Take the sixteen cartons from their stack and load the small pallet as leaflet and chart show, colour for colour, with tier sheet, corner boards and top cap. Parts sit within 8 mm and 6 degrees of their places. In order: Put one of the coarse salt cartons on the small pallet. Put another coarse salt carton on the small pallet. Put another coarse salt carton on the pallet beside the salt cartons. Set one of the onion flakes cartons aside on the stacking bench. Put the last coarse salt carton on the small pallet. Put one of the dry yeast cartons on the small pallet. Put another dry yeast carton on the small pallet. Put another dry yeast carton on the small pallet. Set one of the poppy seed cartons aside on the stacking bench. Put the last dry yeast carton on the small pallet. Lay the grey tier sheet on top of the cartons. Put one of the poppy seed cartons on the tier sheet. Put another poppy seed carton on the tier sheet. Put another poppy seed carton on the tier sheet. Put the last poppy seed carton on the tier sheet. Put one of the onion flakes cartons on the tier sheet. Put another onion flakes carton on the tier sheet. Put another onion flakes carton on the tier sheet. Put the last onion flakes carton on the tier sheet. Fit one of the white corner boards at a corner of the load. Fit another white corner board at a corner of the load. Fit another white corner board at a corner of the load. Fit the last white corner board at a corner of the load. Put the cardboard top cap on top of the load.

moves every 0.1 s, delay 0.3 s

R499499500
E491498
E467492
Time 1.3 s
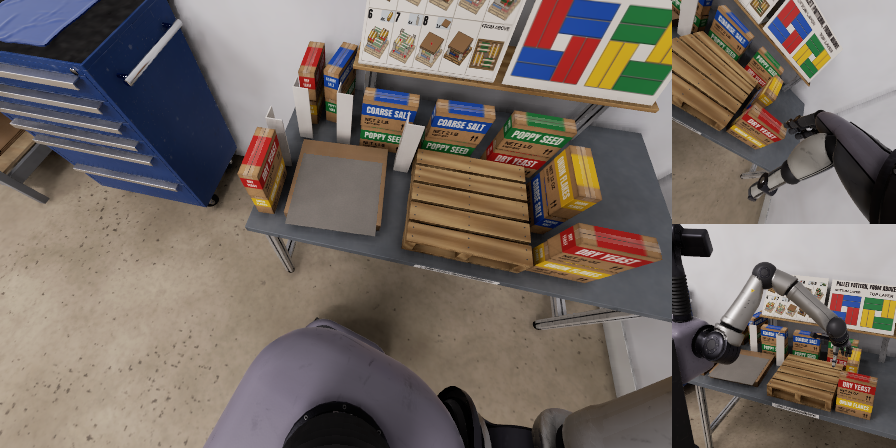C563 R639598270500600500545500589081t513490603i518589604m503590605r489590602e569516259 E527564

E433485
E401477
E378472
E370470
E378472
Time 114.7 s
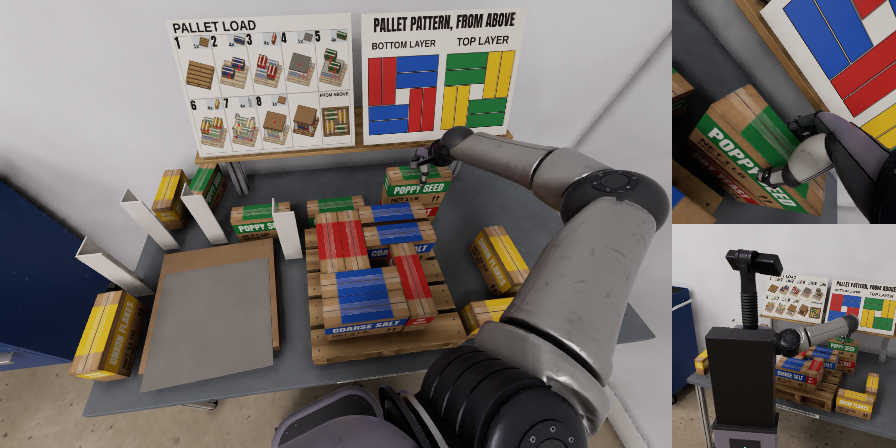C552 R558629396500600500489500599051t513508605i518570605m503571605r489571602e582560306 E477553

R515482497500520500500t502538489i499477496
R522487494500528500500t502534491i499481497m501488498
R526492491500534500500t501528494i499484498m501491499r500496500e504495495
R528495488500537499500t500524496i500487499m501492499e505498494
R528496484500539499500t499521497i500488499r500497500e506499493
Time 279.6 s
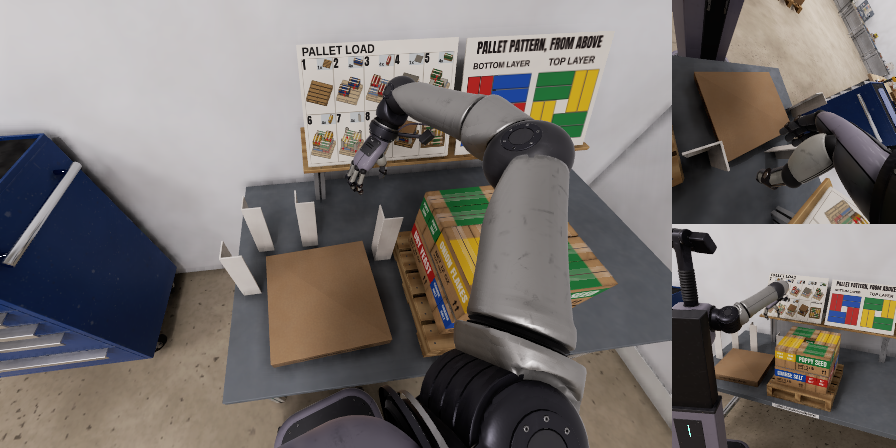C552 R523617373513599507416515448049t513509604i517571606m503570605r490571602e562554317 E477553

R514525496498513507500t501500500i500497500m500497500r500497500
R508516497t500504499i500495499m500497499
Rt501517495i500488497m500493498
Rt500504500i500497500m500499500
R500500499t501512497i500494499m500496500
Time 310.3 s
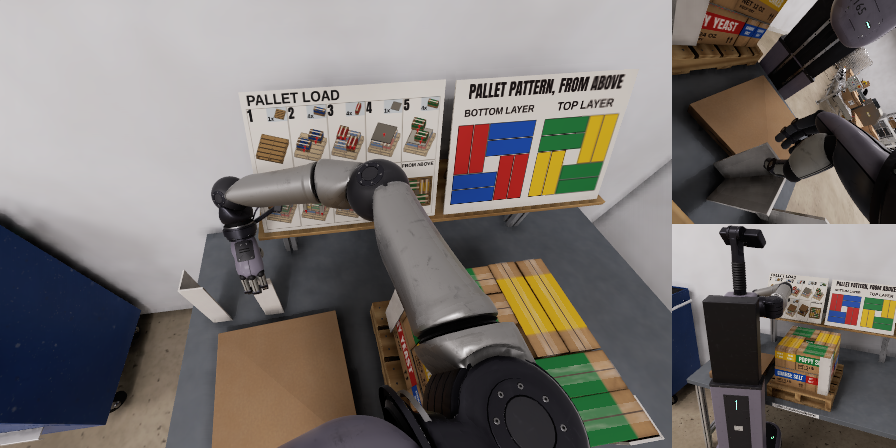C552 R459639321500600499526500403025t512521604i518558606m503558605r489559602e516571322 E477553

hold
R500500499
hold
hold
R500500499
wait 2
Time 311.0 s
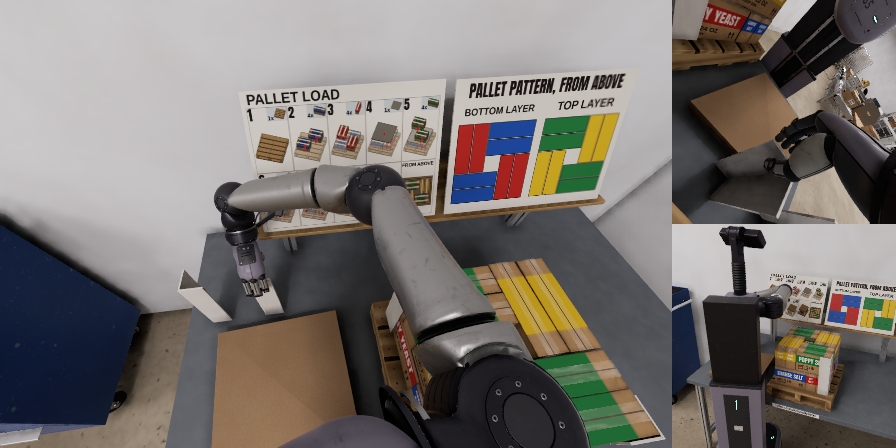C552 R459641321499600500526500403025t512521604i518558606m503558605r489559602e516572322 E477553

Rt500505500i500494500m500496500r500495500
hold
Rt500505500i500494500m500496500r500495500
Rt500504500i500494500m500495500r500495500
Rt500504500i500494500r500495500
Rt500504500i500494499m500495500r500495500
Rt500504500i500493499m500495500r500494500
Rt500504500i500494500m500495500r500495500
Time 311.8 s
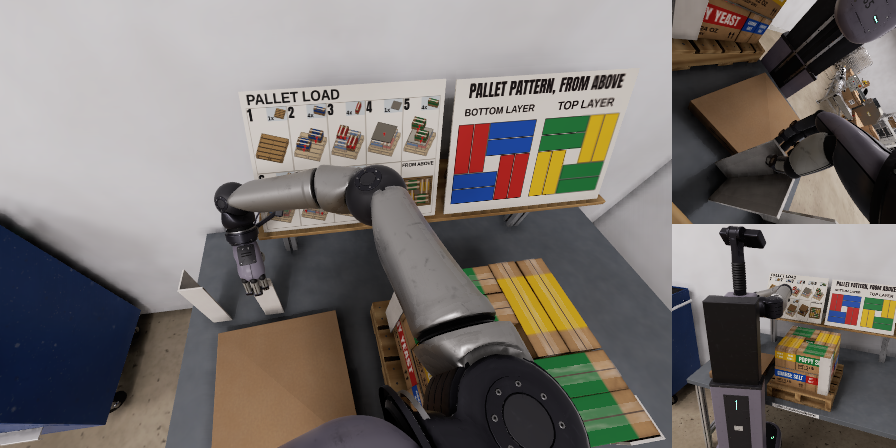C552 R459641321499600500525500403012t513527604i518550606m503552605r489552602e516572322 E477553

Rt500504500i500497500m500495500r500494500
Rt500499500i500501499m500495500
Rt500504499i499496499m500500499r500495500
Rt501508497i499494498m500500499
Rt501513496i499491498m500500499
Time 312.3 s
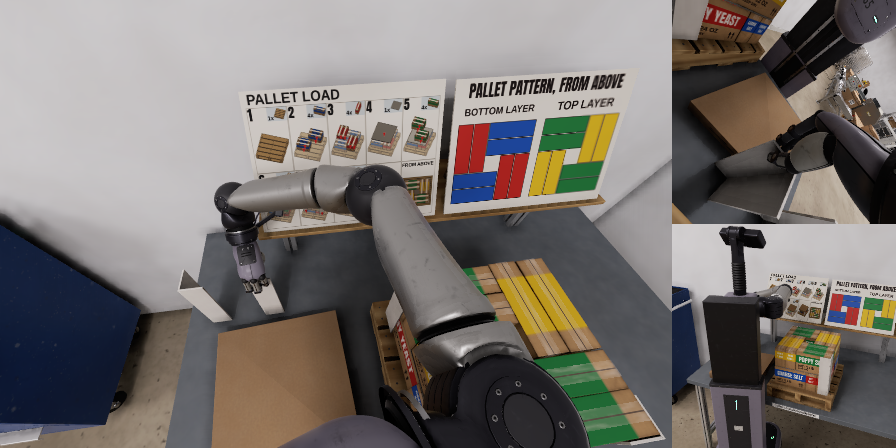C552 R459641321499600500525500403002t513530605i518545606m503545605r489544603e516572322 E477553

Rm500499499r501497498
R500493499m500498499r501496498
R500479499t501512496i500491497
R502463500501502500500m500499500r501498499
R507450500501504500500
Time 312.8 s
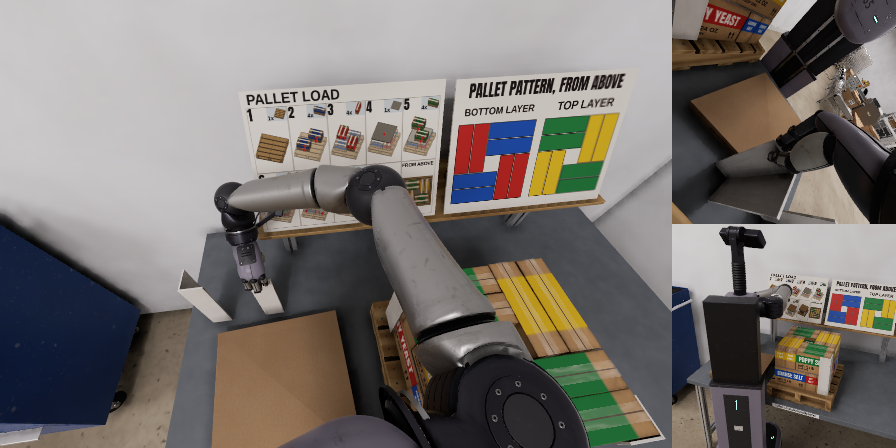C552 R459641321499600500526500403000t513531605i517544606m503544604r489541603e516572322 E477553

R519449501501511500500
R535458503501520500500e554476506
R551470506501528500500
R562481508501534500500
R567488508501537499500
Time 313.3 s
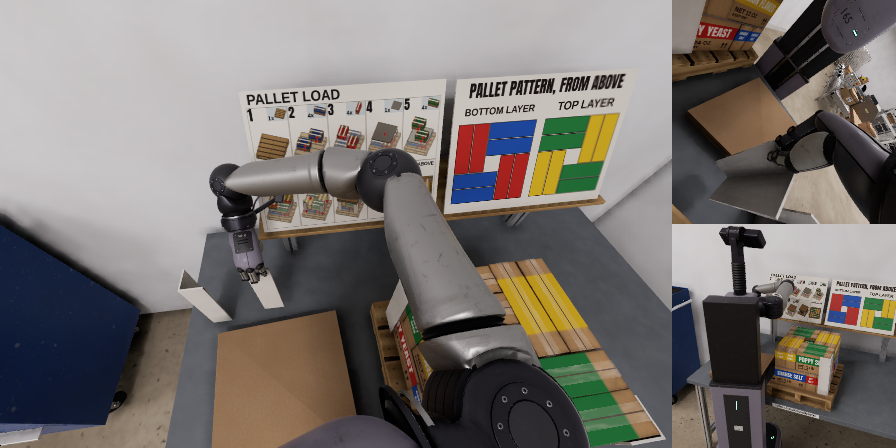C552 R462626321499600501519501402000t513531605i519543606m503543604r490541603e526561324 E477553

R568491507500539499500
R569492507500540499500
R569491507501540500500
R569492507501539500500
R568492508501539500500
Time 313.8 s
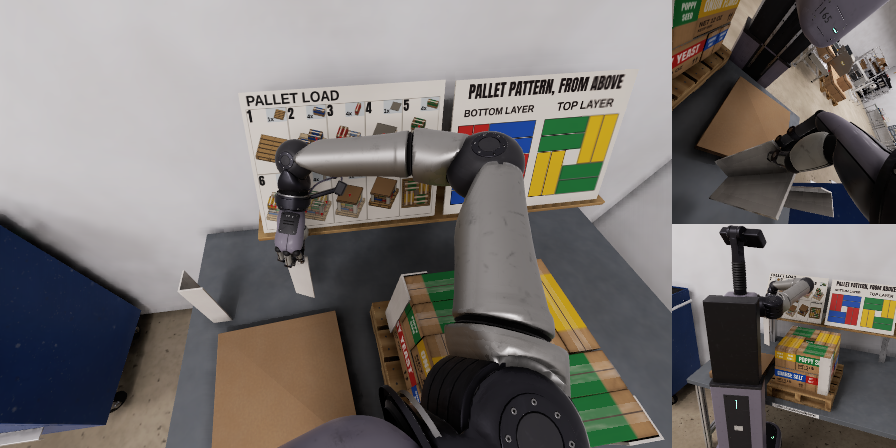C552 R487620325501600503471503404000t513531605i519543606m503543604r490541603e560558319 E477553

R568492508500539500500
R568492508500540499500
R568492508500540499500
R568493508500539499500
R568493509500539499500
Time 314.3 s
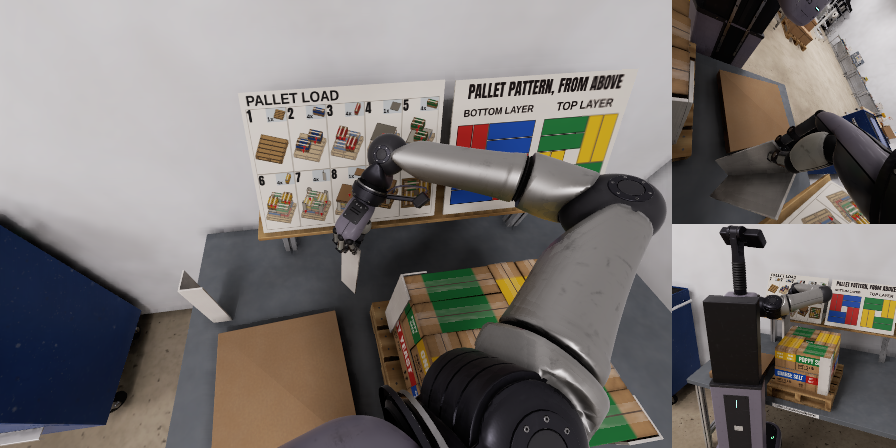C552 R515617329502600503425504434000t513531605i519543606m503543604r490541603e590565298 E477553

R569493510500539499500e520537445
R570492510500540499500
R571492510499540499500
R571491510499540499500
R570492510499540498500
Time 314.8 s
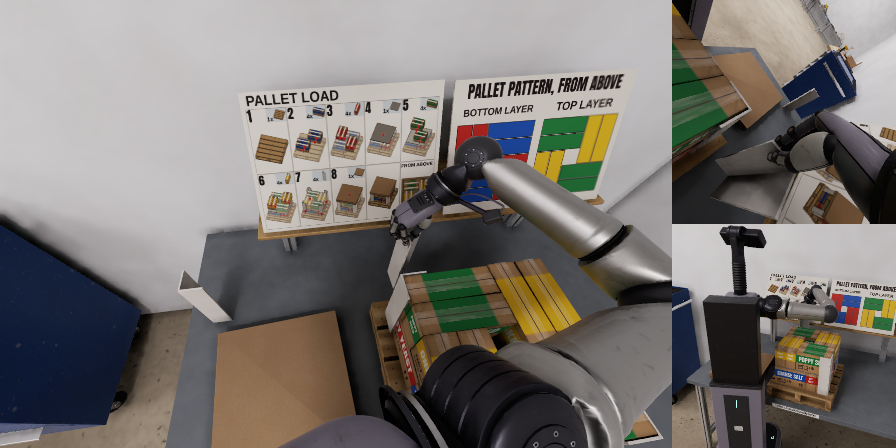C552 R542614333503600502402503483000t513531605i519543606m503543604r490541603e601581275 E477553

R570492510499540498500
R570492510499539498500
R570492510499539499500
R570491510499539499500
R570491510499540499500
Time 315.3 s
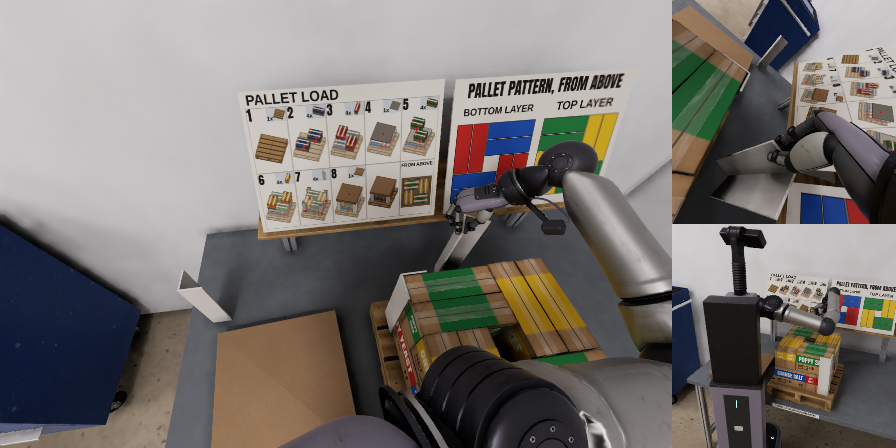C552 R571611337504600498407505538000t513531605i519543606m503543604r490541603e603587262 E477553

R569491510499540499500t499512495i498493497m500499499
R569492510499540499500e500498499
R569491510499540499500
R568491511499539499500i500495498
R565492511499537499500
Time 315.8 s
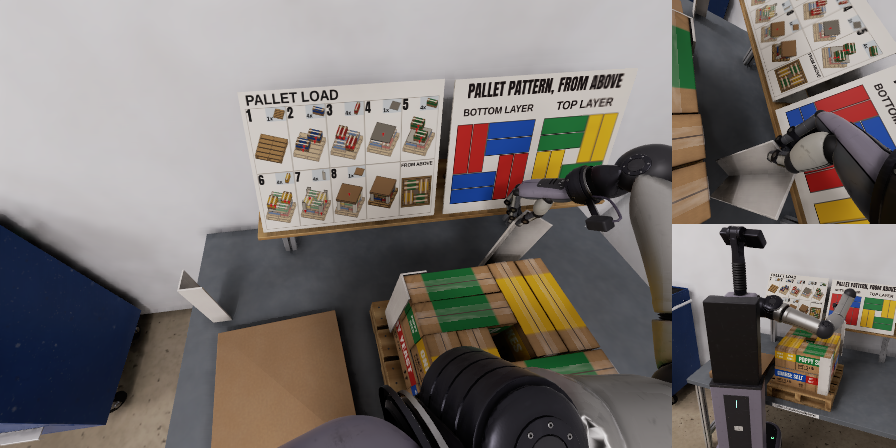C552 R599608341502600494441506580000t513530605i518542606m503543604r490541603e603587258 E477553

R557493509499532499500
R545494507499526499500
R530495505500518499500
R516496504
hold
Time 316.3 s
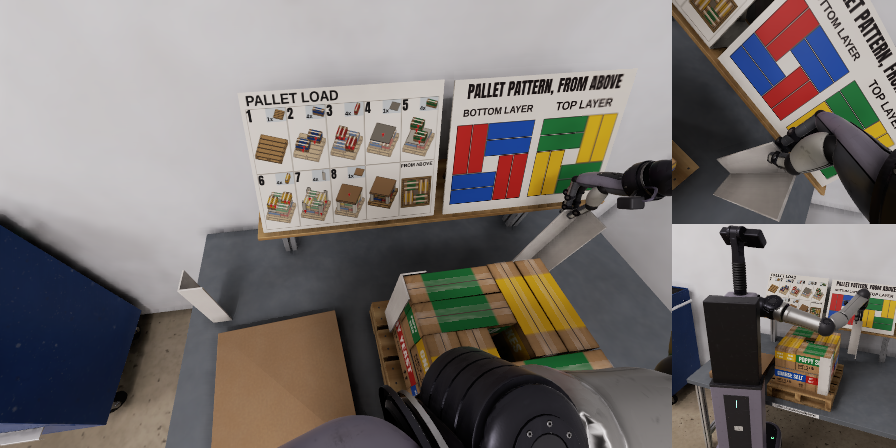C552 R625605345498600492488508599000t512530605i518541605m503543603r490541603e603584262 E477553

Rt501514496i499496499
hold
hold
hold
Ri499492497
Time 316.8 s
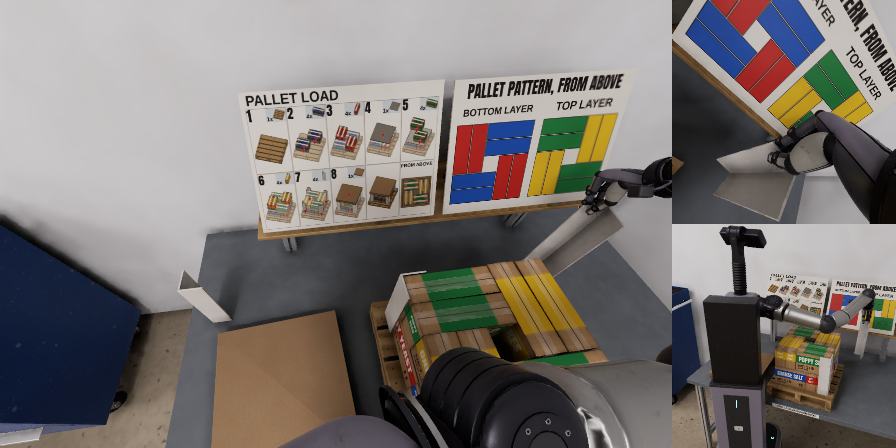C552 R631605346498600492500508600000t512530605i518543606m503543603r490541603e604583263 E477553

hold
R498498501
hold
hold
R498499500
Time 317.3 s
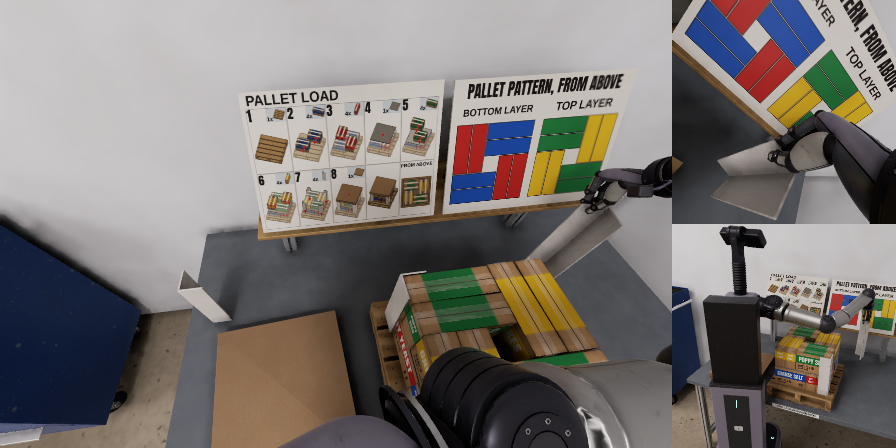C552 R631605346498600492500508600000t513531605i517544606m503543604r490541603e604583263 E477553

hold
hold
B499500501
B492502508
B479505521
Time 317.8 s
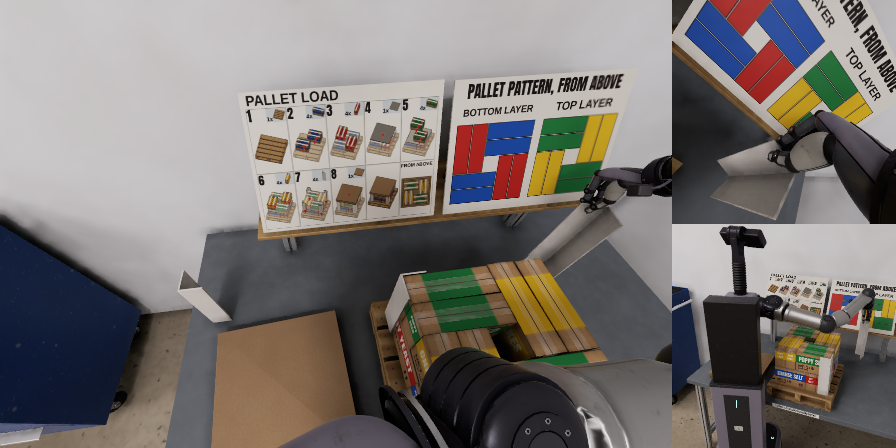C552 R631604346498600492500508600000t513531605i517544606m503543604r490541603e604583263 E477553

B464508535
B452511546
B445512552
B444512554
B448511552
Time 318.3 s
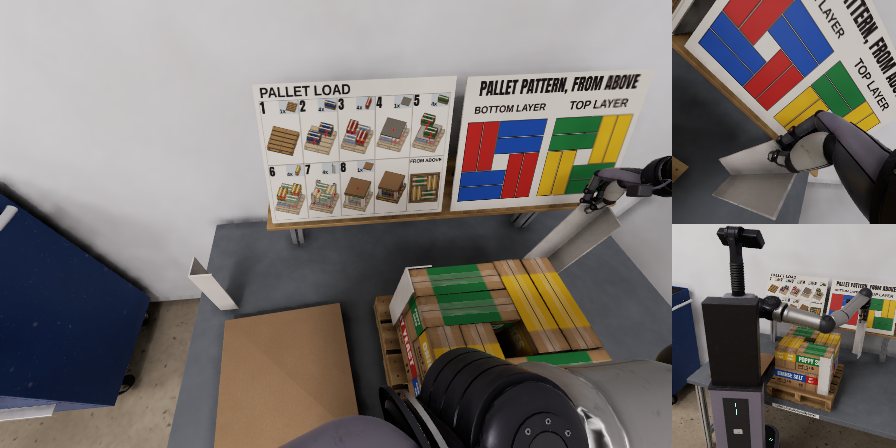C552 R631604346498600492500508600000t513531605i517544606m503543604r490541603e603583261 E477553

B456509544
B467507532
B482504518
hold
hold
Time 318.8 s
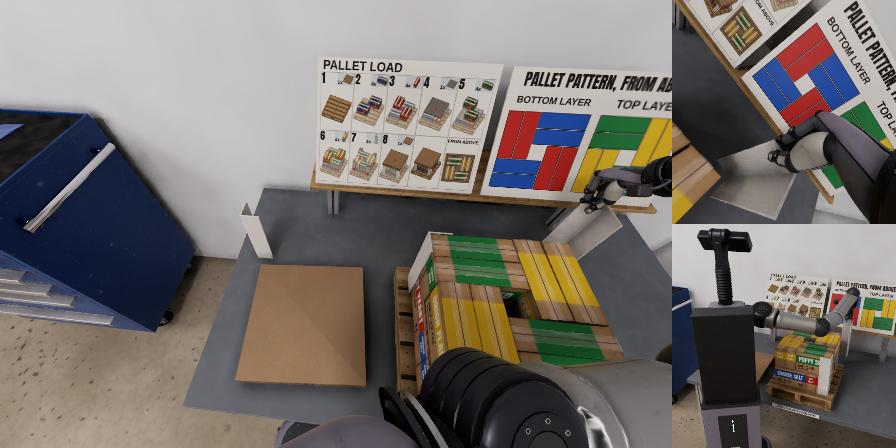C552 R631604347498600493500507600000t513531605i517544606m503543604r490541603e604583264 E477553

hold
hold
hold
hold
hold
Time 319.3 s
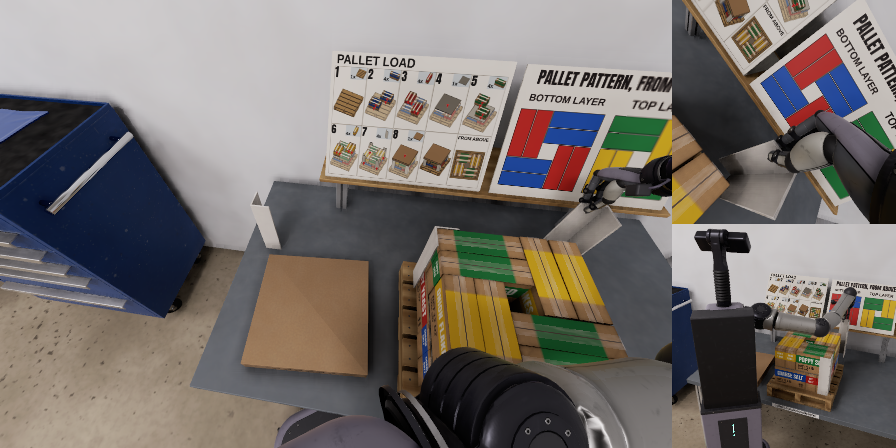C552 R631605346498600492500508600000t513531605i517544606m503543604r490541603e604583262 E477553

hold
R496508500
R493517499499499500500
R490526497
R489528496t500512496i500493498m500498500r500499499
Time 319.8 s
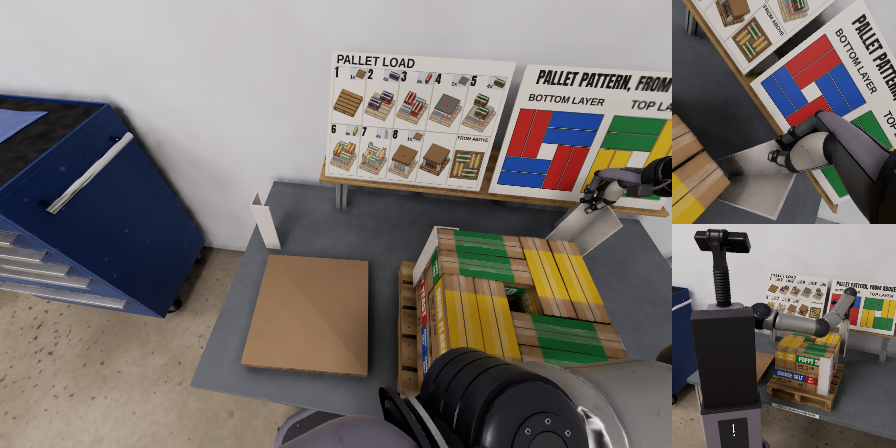C552 R631604346498600492500508600000t513531605i517544606m503543604r490541603e604583263 E477553

R491522496
hold
hold
hold
hold
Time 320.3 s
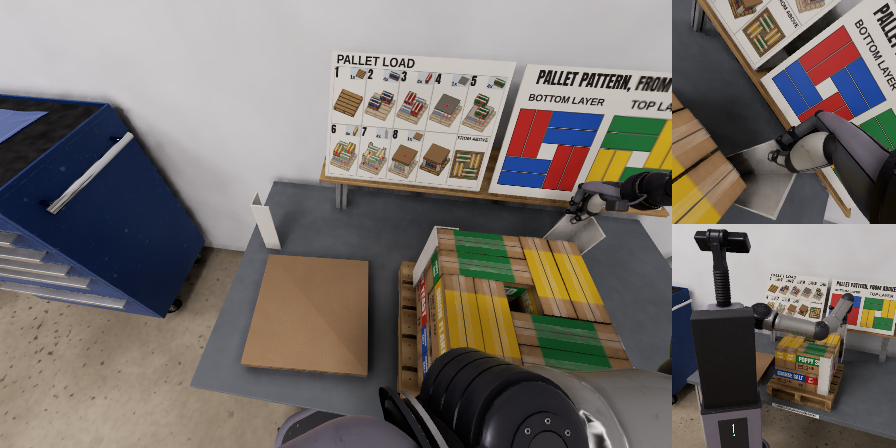C552 R628614345498600491499509600000t513531605i517544606m503543604r490541602e603585259 E477553

hold
R493504496497503500500
R488509493495505500500
R485515490495505499500
R486518490
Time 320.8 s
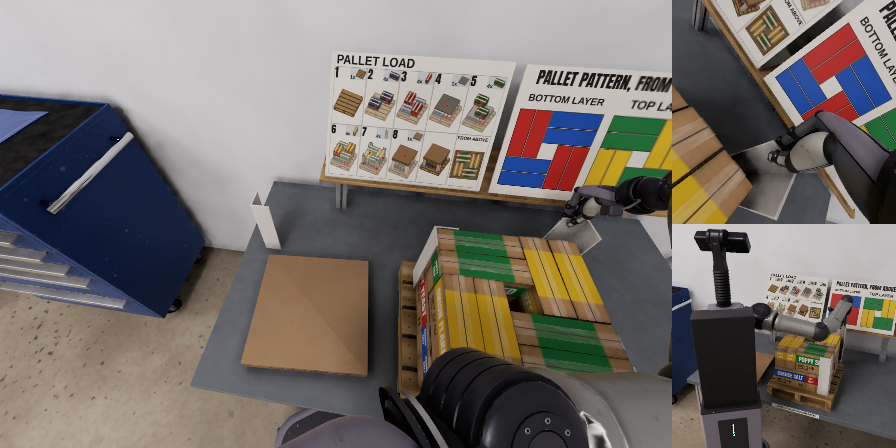C552 R628615345498600491499508600000t513531605i517544606m503543604r490541602e603586259 E477553

R490519493
R493517496m501498499r500499500
R496512498
hold
hold
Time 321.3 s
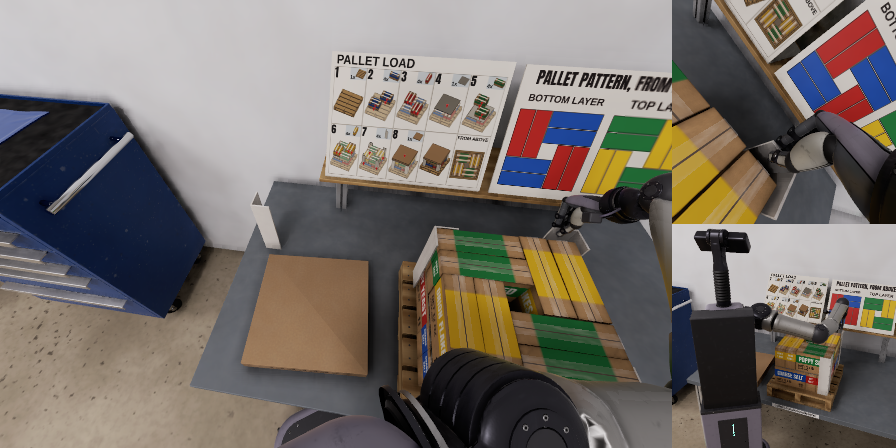C552 R623621342498599487504513599000t513531605i517544606m503543604r490541602e603587254 E477553

hold
hold
Rt500509497i500496499
Rt500503499i500499499m500499499
Rt500499500i500501500m500501500r500501500
Rt500498500i500502501m500503501r500503500
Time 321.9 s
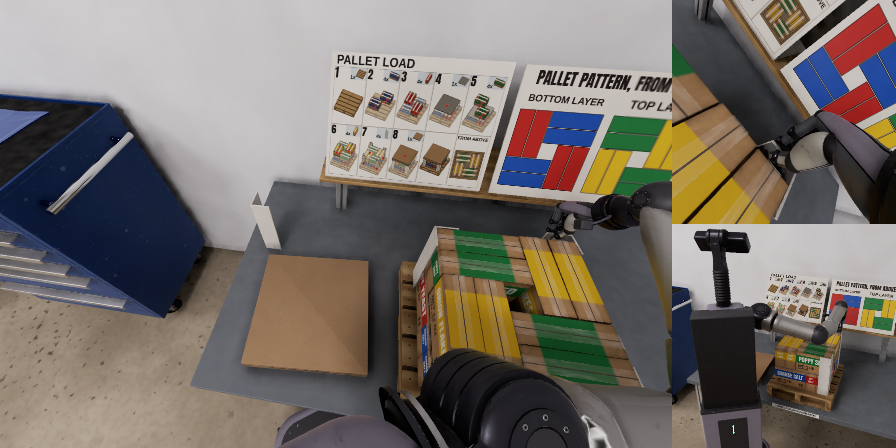C552 R623623341498599487504513599000t513531605i517543606m504543604r489542603e603587254 E477553

Rt500498499i500506501m500504500r500504500
Rt500497499m500505500r500505500
Rt500495500i500510500m500506501r500507499
Ri500506499m500505501r500508500
Rt500495500r500506500
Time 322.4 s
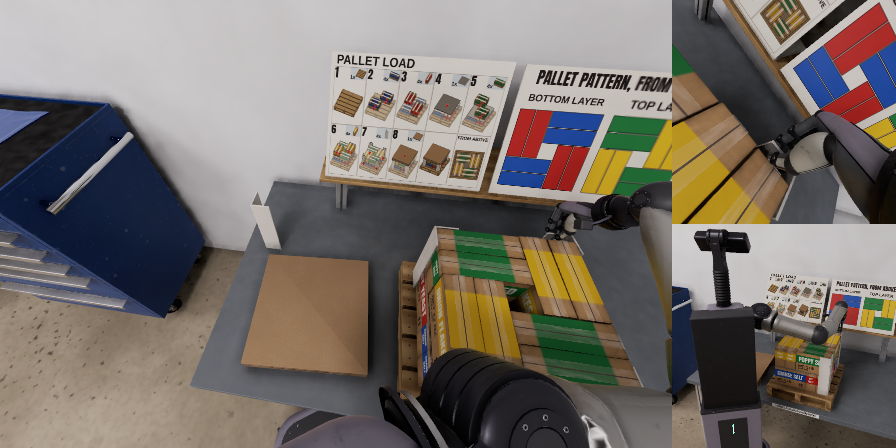C552 R623623341498599487504513599006t513528604i517547606m504547604r489545603e603587254 E477553

Rt500496500i500500499
R499498499m500501500
R499489500
R497478500500499501500t500496501
R488471503500496501500t500497501e501496508
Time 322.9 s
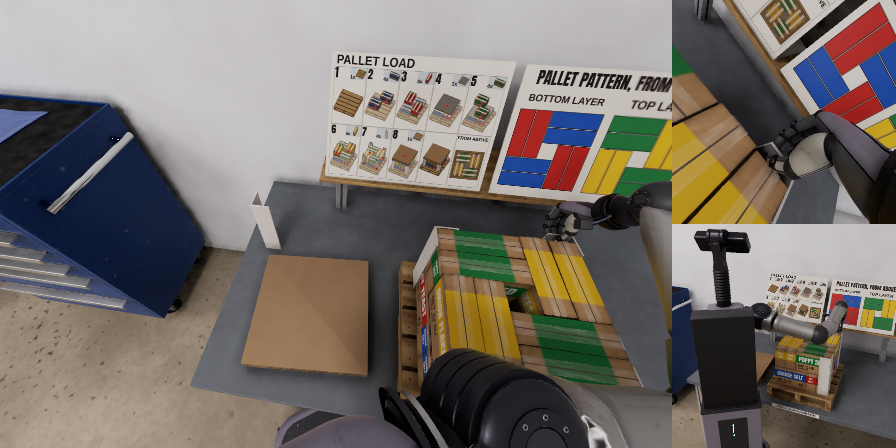C552 R623623341498599487504513599014t513525604i517552605m504552605r489553602e603587254 E477553

R477471506501493501500t500501500e501497509
R462481511501488501500t500504500e500500508
R448492514501484501500
R434502517501479501500
R422506520502476501500
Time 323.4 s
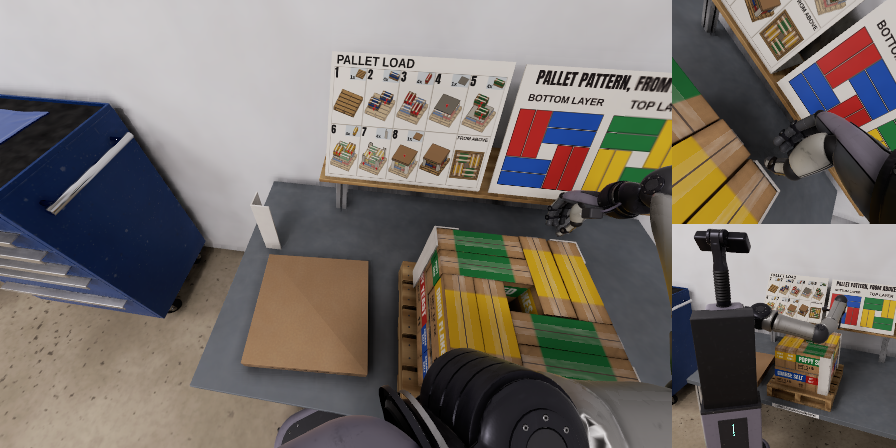C552 R617614343498599487497513599016t513524605i517552605m504552605r489553602e603586256 E477553

R415508521502474502500
R412509522502473502500
R411510522502473502500
R411510522502472502500
R411510522503472503500
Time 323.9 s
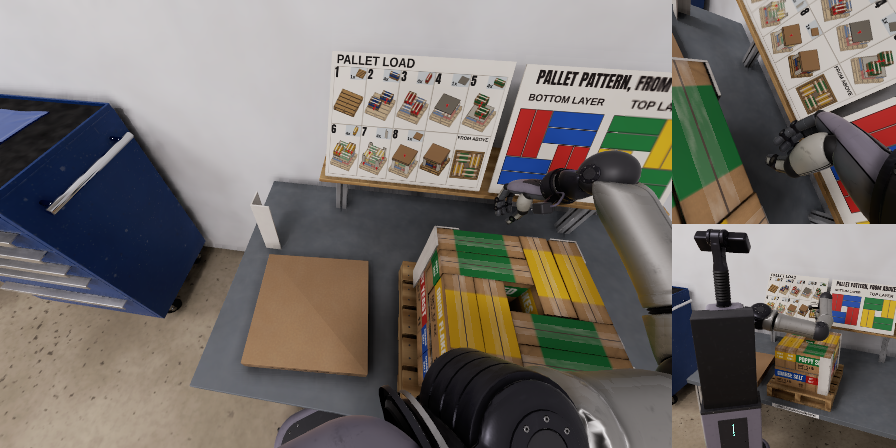C552 R588616351500599489466511593014t513526605i517552605m504552605r489553602e603585262 E477553

R411510522503472503500
R411510522503473502500
R411510522502473502500
R411510522502473502500
R411510523502473502500
